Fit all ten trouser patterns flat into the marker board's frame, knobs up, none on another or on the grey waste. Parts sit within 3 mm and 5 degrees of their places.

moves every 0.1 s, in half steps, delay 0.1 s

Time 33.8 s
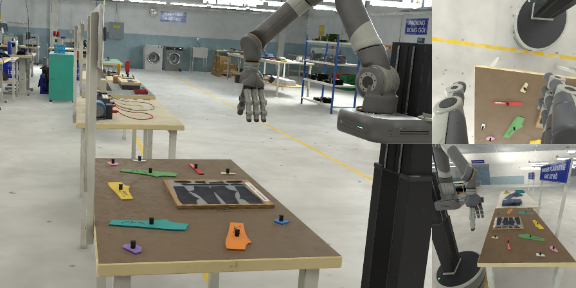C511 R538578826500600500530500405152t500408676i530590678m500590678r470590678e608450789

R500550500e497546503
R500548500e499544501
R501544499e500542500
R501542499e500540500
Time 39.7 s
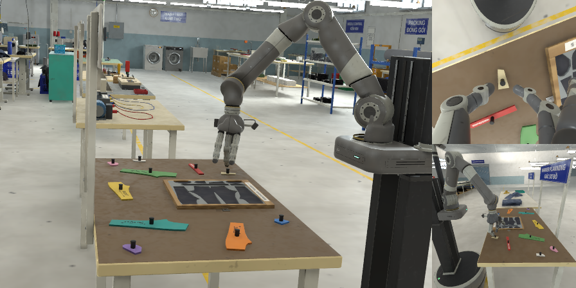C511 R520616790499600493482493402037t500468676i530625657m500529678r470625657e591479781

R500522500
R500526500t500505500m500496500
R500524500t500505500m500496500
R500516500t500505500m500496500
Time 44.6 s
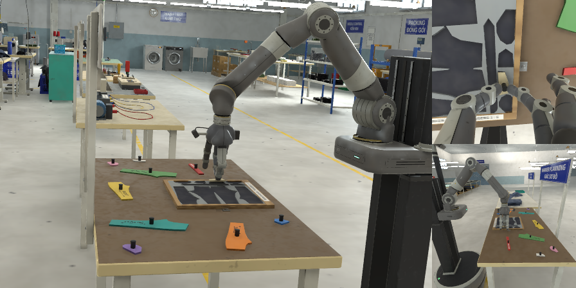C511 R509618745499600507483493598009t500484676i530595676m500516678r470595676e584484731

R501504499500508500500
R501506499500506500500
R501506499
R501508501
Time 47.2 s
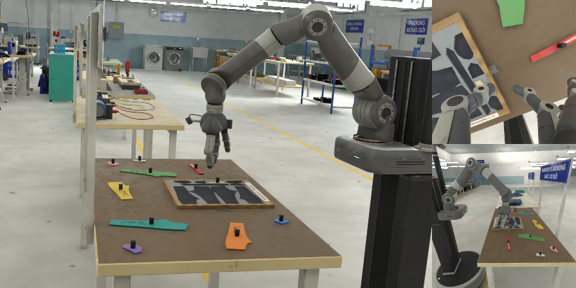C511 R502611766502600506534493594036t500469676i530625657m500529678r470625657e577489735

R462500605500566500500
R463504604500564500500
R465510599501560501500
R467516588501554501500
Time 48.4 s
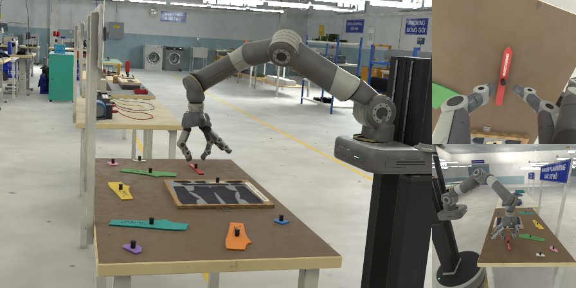C511 R489616802507600503591493540036t500469676i530625657m500529678r470625657e559508749

R500512500t500504500m500496500
R503522500t500505500m500495500
R503526500t500505500
R500524500t500505500m500495500
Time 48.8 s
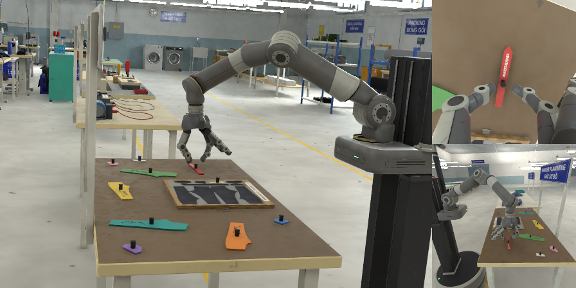C511 R489619802507600503591493541030t500472676i530625657m500525678r470625657e558510749

R500518500t500505500m500495500
R500510500t500505500m500495500
Rt500505500m500495500
Rt500505500m500495500
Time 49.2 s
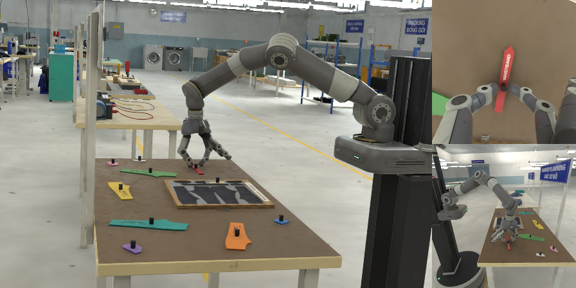C511 R489623802507600503591493541019t500478676i530625657m500520678r470625657e558511749

R500500500t500505500m500495500
Rt500505500m500495500
Rt500505500m500499500
Rt500502499i500499501m500496498r500499501
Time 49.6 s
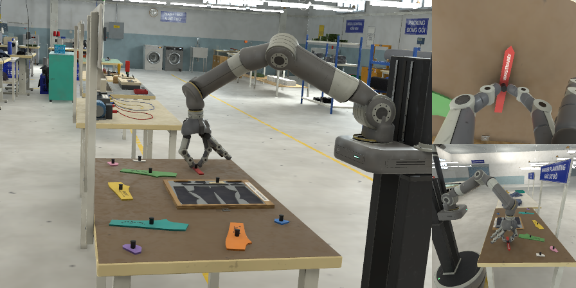C511 R489623802506600503591493541010t500483676i530625657m500516679r470625657e558511749

Rt500504497i500496504m500492496r500496504
Ri500491508m500490496r500491508
Rt500506498i500491507r500491507
R500494500i500492506r500492506
R500484500i500492506r500492506
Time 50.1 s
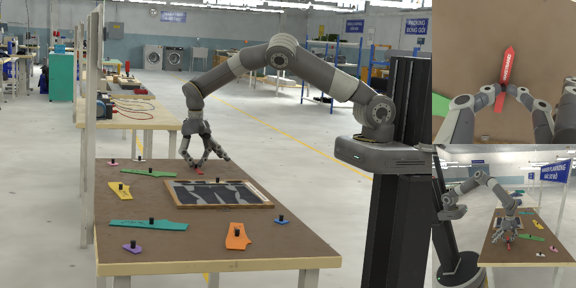C511 R489623802506600503591493540009t500482675i530616664m500515677r470616664e558511749

R500464500i500492505r500492505
R501450496500498500500i500492505r500492505
R503450480500488500500i500493504r500493504
R507460462500476500500i500492504r500492504
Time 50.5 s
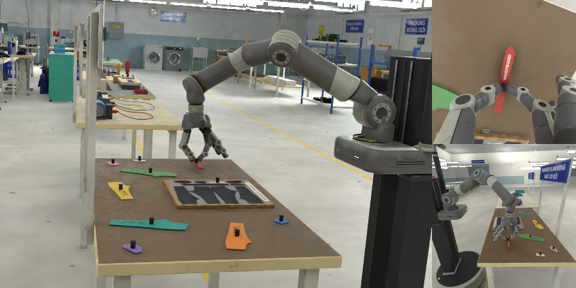C511 R489614802506600503590493542009t500483676i530607670m500515678r470607670e561506748

R510476435500460500500i500492504r500492504
R514490414501444499500
R516498398501434499500i500494503r500494503
R517500391500432500500
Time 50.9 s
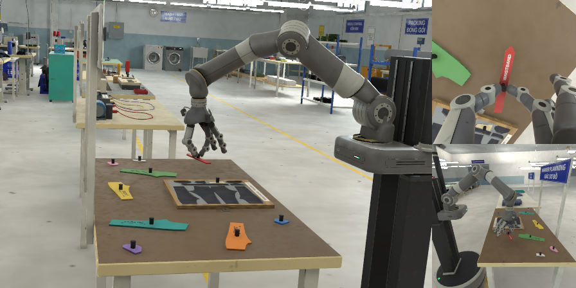C511 R492610786504600505570493571009t500483676i530599674m500515678r470599674e569497739

R517500391499432499500e539462474
R518498392500430497500
R517500394500430500500
R518500392500432500500
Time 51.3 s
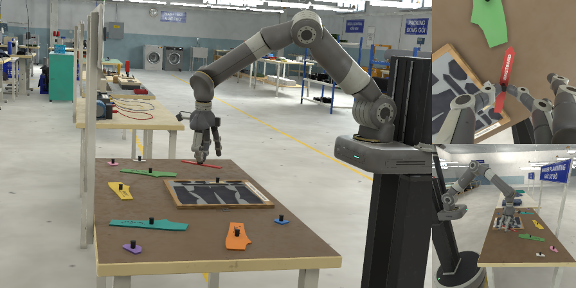C511 R495610762501600507523493597009t500483676i530596676m500515678r470596676e577489733

R518502398499436499500
R514508408499442499500
R510520432499456499500
R508528455499472499500
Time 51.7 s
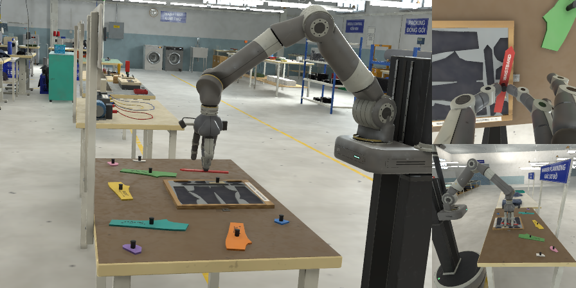C511 R499611740498600507476493597009t500483676i530595676m500515678r470595676e581487729

R504530479500486500500
R501526493
R500518500
R499508501
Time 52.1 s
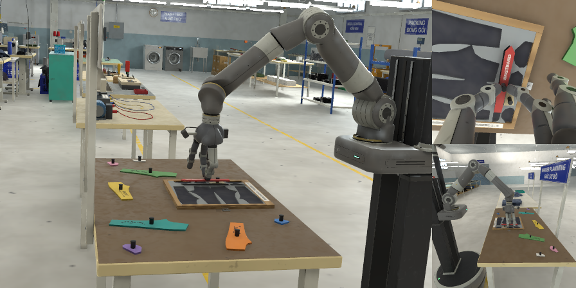C511 R500618736498600507466493594009t500483676i530595676m500515678r470595676e580489728

R500502500
hold
hold
hold
R500502500500496500500
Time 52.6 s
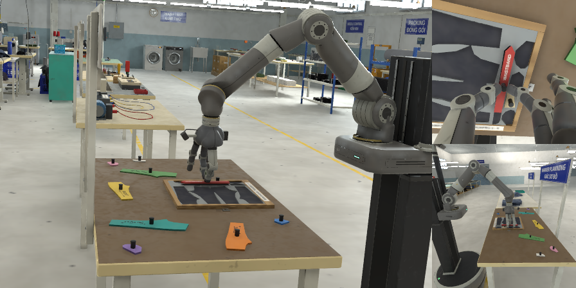C511 R500618736498600507467493594009t500483676i530595676m500515678r470595676e579489728

hold
R500504500500498500500
R500506500
R500510500
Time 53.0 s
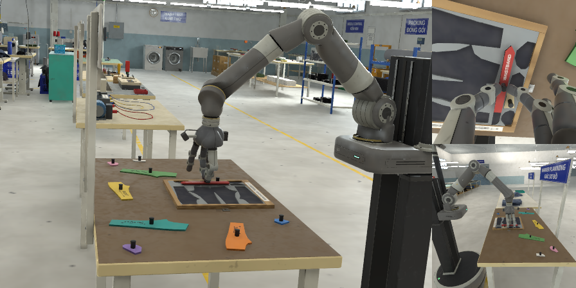C511 R500619736498600507465493593009t500483676i530595676m500515678r470595676e579489728

R499510501
R500506500
R500502500
hold
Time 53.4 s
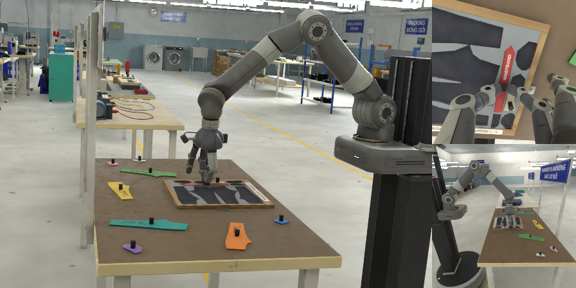C511 R499621736498600507465493593009t500483676i530595676m500515678r470595676e578490728

hold
Rt500503499m500496499
Rt500501500m500499500
R501498501t500498500m500501500
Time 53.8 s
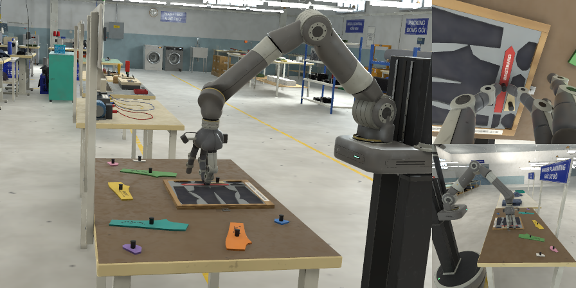C511 R499621736498600507465493593009t500483676i530595676m500515678r470595676e578490728

Rt500497500m500503500
R500500500t500496500m500504500
Rt500492500i500508496m500508500r500508496
R500494500t500489500i500517491m500511500r500517491
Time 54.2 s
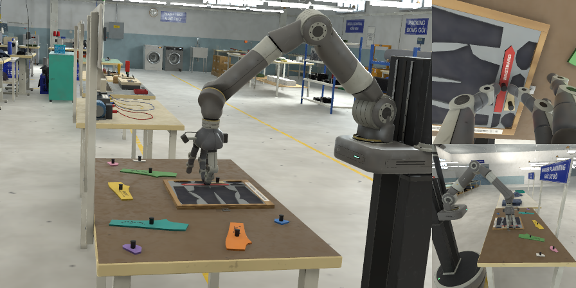C511 R499621736498600507465493593016t500480676i530596676m500519678r470596676e578490728

R501484499i500520488r500520488
R501470493500498500500i500516489r500519487
R503460483500496500500t500497500i500512491
R508462457500490500500i500510492r500509492
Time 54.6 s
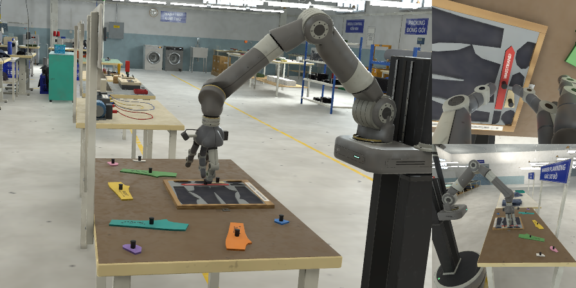C511 R500616735497600507464493593035t500470676i530616664m500528678r470617663e581487728

R513472429500482500500
R517486402500476500500i500503497r500504497
R521496387500474500500i500502498
R523500382500472500500
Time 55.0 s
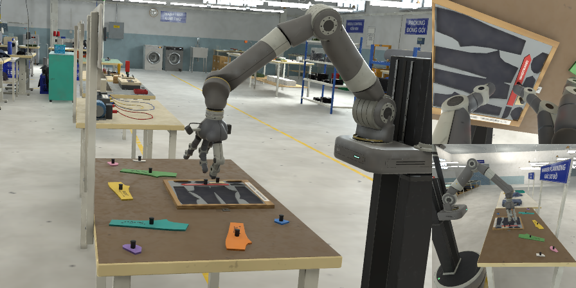C511 R503611717496600506450493587036t500469676i530622659m500529678r470624657e587485722

R522500379500472500500i500504496
R523500382500472500500
R522500379500472500500
R522500379500472500500
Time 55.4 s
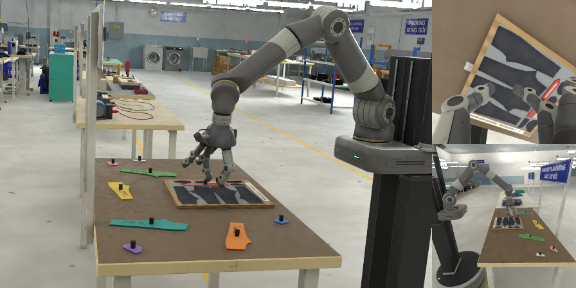C511 R508611691495600505433493574036t500469676i530622659m500529678r470625657e590488713

R522502379499472499500
R523500382499472499500
R523500382500472500500
R522500379499470501500
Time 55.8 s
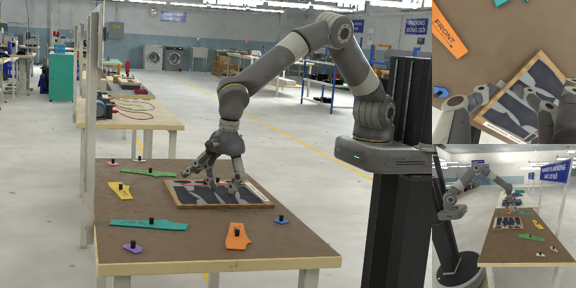C511 R513611664495600504418493557036t500469676i530622659m500529678r470625657e591494703

R522500379497470500500
R523500382500472500500
R523504382500472500500
R521510387497474500500
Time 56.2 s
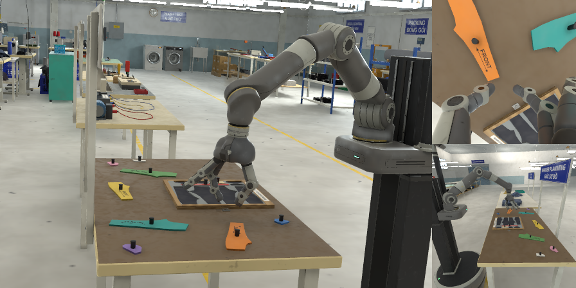C511 R518611637494600504408493537036t500469676i530622659m500529678r470625657e591505693

R518516398497476500500
R513520426499482501500
R508522452499488501500
R504514476
